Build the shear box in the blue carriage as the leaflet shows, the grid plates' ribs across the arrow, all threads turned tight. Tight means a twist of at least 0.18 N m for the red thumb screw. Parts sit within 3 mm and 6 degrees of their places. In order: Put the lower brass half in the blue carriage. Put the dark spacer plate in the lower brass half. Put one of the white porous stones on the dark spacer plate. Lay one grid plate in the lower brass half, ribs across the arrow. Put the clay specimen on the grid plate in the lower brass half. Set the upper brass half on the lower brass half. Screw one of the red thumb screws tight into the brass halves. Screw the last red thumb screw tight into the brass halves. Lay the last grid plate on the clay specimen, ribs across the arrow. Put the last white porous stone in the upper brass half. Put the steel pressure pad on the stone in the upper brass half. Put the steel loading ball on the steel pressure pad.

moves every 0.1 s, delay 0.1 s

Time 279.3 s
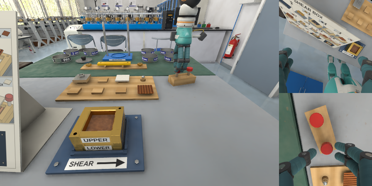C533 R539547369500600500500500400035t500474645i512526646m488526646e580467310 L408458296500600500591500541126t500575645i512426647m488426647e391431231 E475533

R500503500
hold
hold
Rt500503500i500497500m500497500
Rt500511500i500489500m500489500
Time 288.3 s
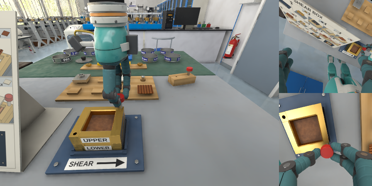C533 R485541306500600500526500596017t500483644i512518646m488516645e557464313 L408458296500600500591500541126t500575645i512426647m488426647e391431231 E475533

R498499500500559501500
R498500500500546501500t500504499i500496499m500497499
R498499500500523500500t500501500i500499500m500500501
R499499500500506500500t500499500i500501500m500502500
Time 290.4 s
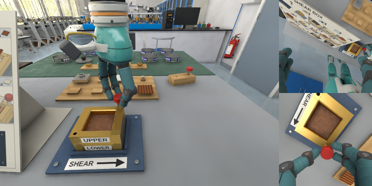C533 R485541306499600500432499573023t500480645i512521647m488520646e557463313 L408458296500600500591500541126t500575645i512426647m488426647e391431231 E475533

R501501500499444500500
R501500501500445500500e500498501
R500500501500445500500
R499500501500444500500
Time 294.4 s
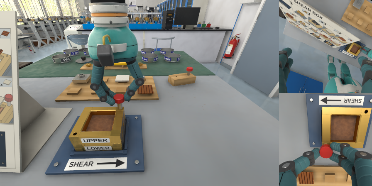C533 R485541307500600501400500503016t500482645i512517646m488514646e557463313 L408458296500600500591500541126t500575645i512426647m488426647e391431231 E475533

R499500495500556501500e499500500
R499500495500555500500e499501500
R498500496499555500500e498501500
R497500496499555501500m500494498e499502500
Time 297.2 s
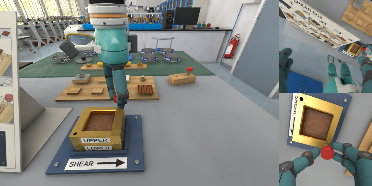C533 R485541306500600500457500590024t500480644i512522647m488520646e557464313 L408458296500600500591500541126t500575645i512426647m488426647e391431231 E475533

R500500500500445500500m500497500
R500500501500445500500e499497500
R501500501500445499500
R501500501500444500500m500498499
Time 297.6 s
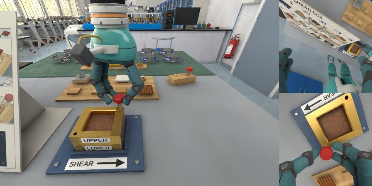C533 R485541307500600500405500530023t500480644i512522647m488519646e557464313 L408458296500600500591500541126t500575645i512426647m488426647e391431231 E475533

R500500500500444500500
R500500501500445500500e499497500
R499500501500445500500
R499500501500445500500
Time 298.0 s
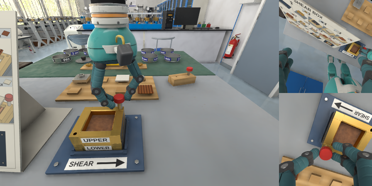C533 R485541307500600500413499450023t500480645i512522647m488518646e557463313 L408458296500600500591500541126t500575645i512426647m488426647e391431231 E475533

R499500500500444500500m500501500
R499500500500444500500e498498500
R498500500500444500500
R498500500500445500500t500502499
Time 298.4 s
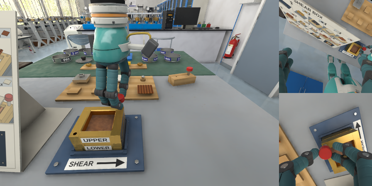C533 R485541307500600500478500402024t500479645i512522647m488518646e557463313 L408458296500600500591500541126t500575645i512426647m488426647e391431231 E475533

R499500500500445500500e498498500
R500500500500444500500
R500500499501444500500t500502499
R500500499501444500500
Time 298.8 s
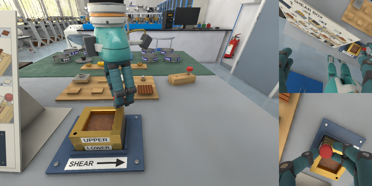C533 R484541307499600500566500425023t500480644i512522647m488519646e556462313 L408458296500600500591500541126t500575645i512426647m488426647e391431231 E475533

R499500499500445499500t500497501i500494500m500497501e498498499
R499500499500445499500
R500500499500457500500i500494500m500497501
R500501499500479500500t500500501i500498499m500500499
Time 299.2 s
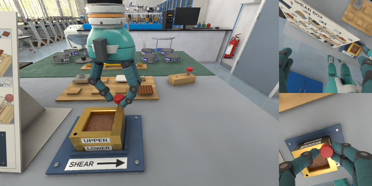C533 R484541307500600500599500484023t500478645i512520648m488517647e556462313 L408458296500600500591500541126t500575645i512426647m488426647e391431231 E475533

Rt500505499i500496498m500498499
Rt500508498i500493497m500496498
Rt500509497i500492497m500495498
R499500500500505500500t500507498i500491497m500494498
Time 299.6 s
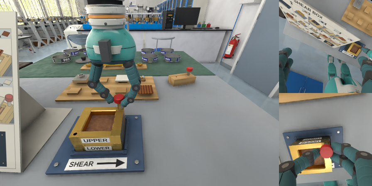C533 R484541306500600500600500495018t500482644i512519647m488515646e556463313 L408458296500600500591500541126t500575645i512426647m488426647e391431231 E475533

R500499501500525501500i500490497
R500499501500545501500e501498500
R500500501500554500500t500504499i500492498m500496499
R500500501500556500500t500503499i500494498m500498500
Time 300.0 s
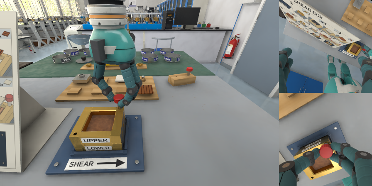C533 R484541307500600500582500443017t500482644i512518647m488514645e556463313 L408458296500600500591500541126t500575645i512426647m488426647e391431231 E475533

R501500501500555500500t500504499
R501500501500556500500e501498500
R502500500500556500500
R502500500500555500500
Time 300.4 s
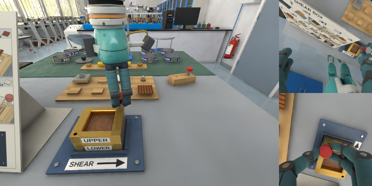C533 R484541307500600500524500403017t500481645i512518647m488514646e556463313 L408458296500600500591500541126t500575645i512426647m488426647e391431231 E475533

R502500499500555500500
R502500499500556500500t500507497m500497499e501499500
R502500498499556500500t500508497i500494498
R502500497499555500500i500493498m500496499
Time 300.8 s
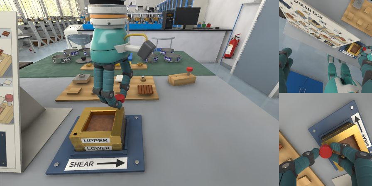C533 R484541307500600501444500417017t500481645i512517646m488514646e557463313 L407459296500600500591500541126t500575645i512426647m488426647e391431231 E475533

R502500497500555500500
R502500496500555500500e501499500
R501500496500556501500m500496498e501498500
R501500496499556501500
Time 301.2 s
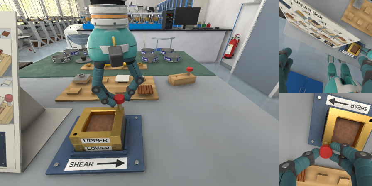C533 R485541307500600501400500495017t500482645i512517646m488514646e557463313 L408459296500600500591500541126t500575645i512426647m488426647e391431231 E475533

R500500495499555500500
R500500495499555500500
R499500495500556500500e499500500
R498500495500555500500e498498500
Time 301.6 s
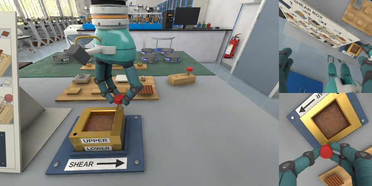C533 R485541307500600500422500562017t500482644i512517647m488515646e557464313 L408459296500600500591500541126t500575645i512426647m488426647e391431231 E475533

R498500496500555501500e498500500
R497500496499555501500e499502500
R497500497499555501500e498502500
R497500497500555501500
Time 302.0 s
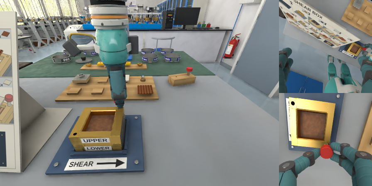C533 R485541307500600500493500600017t500482644i512518647m488515646e557464313 L408458296500600500591500541126t500575645i512426647m488426647e391432231 E475533

R497500498500555500500
R497500498500555500500
R497500499500556501500e498500500
R497500499500550501500t500504499i500495499m500496499
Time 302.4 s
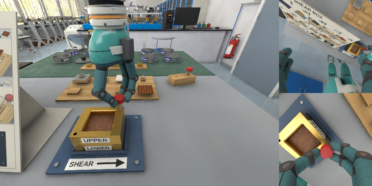C533 R484541306500600500576500565016t500483644i512518647m488515646e557465313 L408458296500600500591500541126t500575645i512426647m488426647e391431231 E475533

R498500500500530501500t500501500i500498500m500499500
R498500500500510500500t500499500i500501500m500501500
Rt500498500i500502500m500502500
R499501499t500497500i500503500m500503500
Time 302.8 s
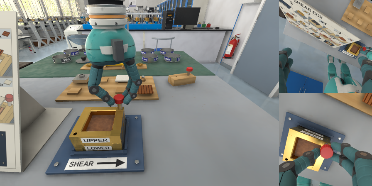C533 R484541306500600500591500542020t500481645i512520647m488517646e556465313 L408458296500600500591500541126t500575645i512426647m488426647e391431231 E475533

hold
Rt500499500
Ri500500499
R500500500500495500500
R500500500500475500500
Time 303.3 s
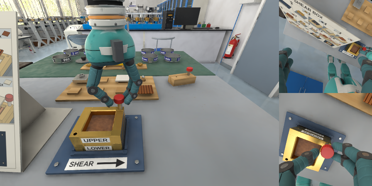C533 R484541306500600500590500544024t500479645i512522647m488519646e556465313 L408458296500600500591500541126t500575645i512426647m488426647e391431231 E475533

R500500500500455500500
R500500500500446500500e501497500
R501500499500445500500
R501499500500445500500m500499499
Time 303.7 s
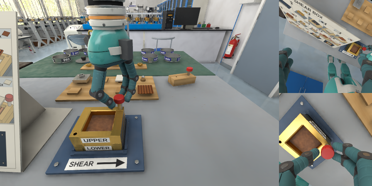C533 R484542306500600500554500584024t500479645i512522646m488519646e557465313 L408458296500600500591500541126t500575645i512426647m488426647e391431231 E475533

R501500500499444499500
R500500500500444499500m500498499e499497500
R500500500500444500500
R501500500500445500500
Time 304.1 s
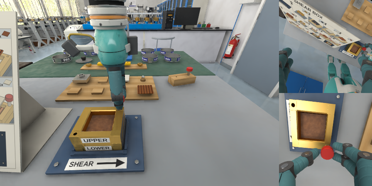C533 R485541306500600500475500597024t500479645i512522646m488520646e557464313 L408458296500600500591500541126t500575645i512426647m488426647e391431231 E475533

R501500500499445500500e500498500
R501500500500445500500
R500500500500444500500m500498500
R500500501500444499500
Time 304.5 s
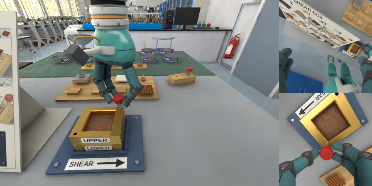C533 R485541306499600500412499547024t500479645i512522646m488519646e557464313 L408458296500600500591500541126t500575645i512426647m488426647e391431231 E475533

R500500501500445499500m500498500e498497500
R500500501500445500500
R500500501500444500500
R500500501500445500500
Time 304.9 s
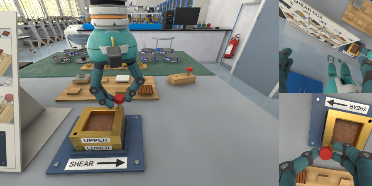C533 R485541307500600500410500457023t500479645i512522646m488518646e557463313 L408458296500600500591500541126t500575645i512426647m488426647e391431231 E475533

R499500501500445500500e498497500
R499500500500444500500t500501500m500501500
R498500500500444500500t500501499
R499500500500445499500t500502499
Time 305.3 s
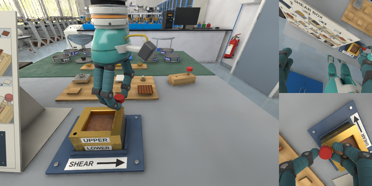C533 R485541307499600500470500404024t500479645i512522646m488518646e557463313 L408458296500600500591500541126t500575645i512426647m488426647e391431231 E475533

R499500500500444499500e498498500
R499500499500444500500
R499500499500445500500
R499500499500445500500e499499500
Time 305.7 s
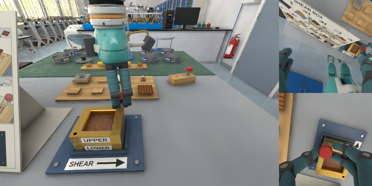C533 R484541307500600500550500414023t500480644i512522646m488519646e556463313 L408458296500600500591500541126t500575645i512426647m488426647e391431231 E475533

R499500499500445500500t500498501i500496500m500496500
R500500499500444500500t500497501
R500500500500450500500i500496500e500498500
R500500500500470500500t500500501i500499500m500501500
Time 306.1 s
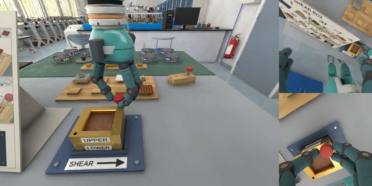C533 R484541306500600500595500469022t500479645i512520647m488516646e556463313 L408458296500600500591500541126t500575645i512426647m488426647e391431231 E475533

Rt500504499i500497499m500499499
R499500500500498500500t500508498i500494498m500496499
Rt500509497i500493497m500495498
Rt500508498i500492498m500494499
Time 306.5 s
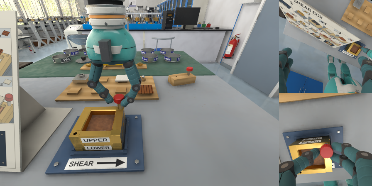C533 R484541306500600500600500496018t500482644i512520647m488515646e556462313 L408458296500600500591500541126t500575645i512426647m488426647e391431231 E475533

R500499501500506500500i500492498m500494498
R500499501500526500500
R500500501500545500500i500491497m500494498
R500500501500554500500t500507497
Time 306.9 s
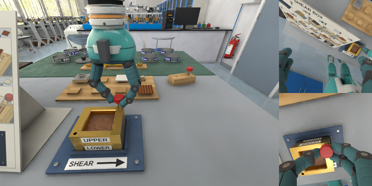C533 R484541306500600500598500479017t500483644i512519647m488514646e556462313 L408458296500600500591500541126t500575645i512426647m488426647e391431231 E475533

R501500501500555500500e500498500
R501500501500556500500i500492498
R502500500500555500500
R502500500500556500500
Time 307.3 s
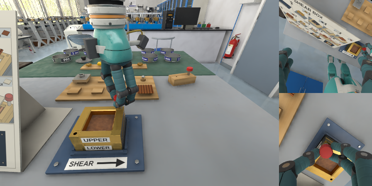C533 R484541307499600500552500415016t500482644i512518646m488513645e556462313 L408458296500600500591500541126t500575645i512426647m488426647e391431231 E475533

R502500500500556500500
R502500499500556500500e500498499
R503500498500555500500
R503500498500555500500
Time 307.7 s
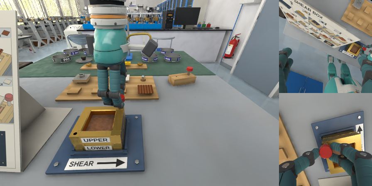C533 R484541307499600500463500407016t500482645i512518647m488513645e557463313 L408458296500600500591500541126t500575645i512426647m488426647e392431231 E475533

R502501497499556500500
R502500496499556500500e500500501
R502500496499555500500e500498500
R501500495499555500500
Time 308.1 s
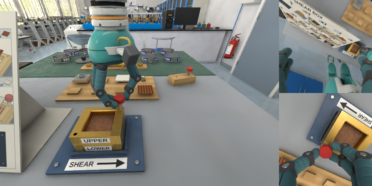C533 R485541307499600501410500456016t500482644i512517647m488513645e557463313 L408458296500600500591500541126t500575645i512426647m488426647e391431231 E475533

R501500495499555500500
R500501495499555500500
R499500495500556500500e499500501
R499500495500555501500e498499500
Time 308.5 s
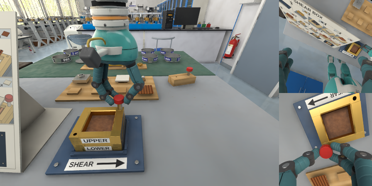C533 R485542307500600500411500545016t500482644i512518647m488513646e557464313 L408459296500600500591500541126t500575645i512426647m488426647e391432231 E475533

R498500495500555501500e499500500
R497500495499555501500e498502500
R497500496499555501500e498502500
R497500496499555501500e498502500
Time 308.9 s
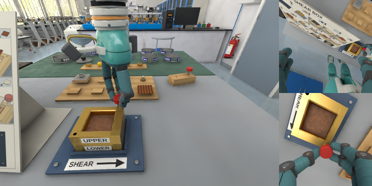C533 R485542307500600501463499593016t500482644i512518647m488514646e557464313 L408458296500600500591500541126t500575645i512426647m488426647e391431231 E475533

R496500497500555501500e498502500
R496500498500555501500e497502500
R496500498500555501500e498502500
R496500499500556501500e498502500
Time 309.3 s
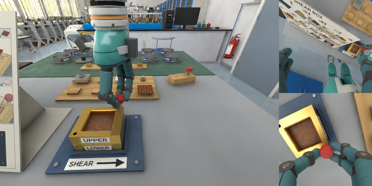C533 R485542306500600500552500585016t500483644i512518647m488514646e557465313 L408458296500600500591500541126t500575645i512426647m488426647e391431231 E475533

R497500500500550501500t500505498i500495498m500496499e498502500
R497500500500530500500t500501500i500498500m500499500
Rt500499500i500501500m500501500
Rt500497500i500502500m500502500
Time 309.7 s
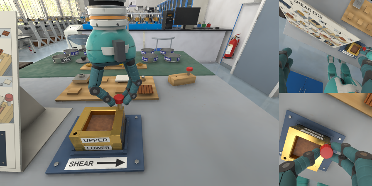C533 R484541306500600500590500544017t500483644i512519647m488514646e556465313 L408458296500600500591500541126t500575645i512426647m488426647e391431231 E475533

R498501500500500501500t500497500i500502500m500502500
hold
Rt500501500
Rt500501500
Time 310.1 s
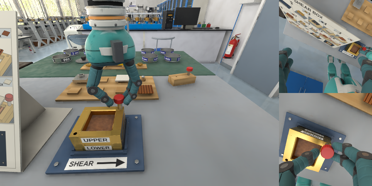C533 R484542306500600500591500542023t500480644i512522647m488518646e556465313 L408458296500600500591500541126t500575645i512426647m488426647e391431231 E475533

R500500500500494500500i500500499m500500499
R500500500500473500500
R500500500500452500500
R500500500500442500500e500497500
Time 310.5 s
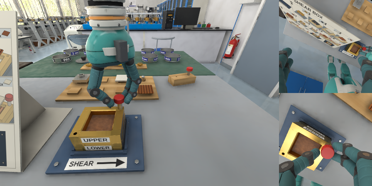C533 R484542306500600500576500565022t500481644i512522646m488519646e557465313 L408458296500600500591500541126t500575645i512426647m488426647e391431231 E475533

R501500499500440499500m500498500
R501500499500440499500
R501500499499440500500
R500500500499440500500m500497499e500497500
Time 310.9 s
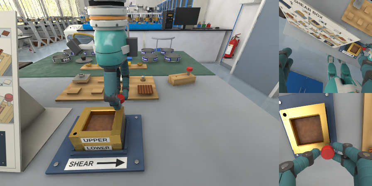C533 R485542306500600500498500600022t500481644i512522646m488519646e557465313 L408458296500600500591500541126t500575645i512426647m488426647e391431231 E475533

R500500500500440500500
R499500500500440500500m500497499
R500500499500440500500m500497499
R501500500500440499500e499497500
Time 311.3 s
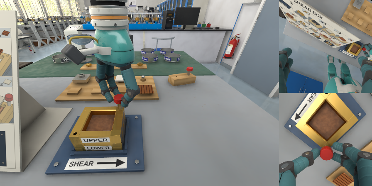C533 R485541306499600500415499552022t500480644i512522646m488518646e557464313 L408458296500600500591500541126t500575645i512426647m488426647e391431231 E475533

R501500501500440499500
R500500500500440500500m500497500
R500500500500441500500e500498500
R500500501500441499500
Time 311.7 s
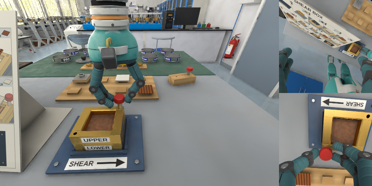C533 R485541307499600500406499466022t500480645i512522646m488517646e557463313 L408458296500600500591500541126t500575645i512426647m488426647e391431231 E475533

R499500501500441499500m500497499
R499500500500440500500e499499499
R499500501500440500500
R499500500500440500500t500502499
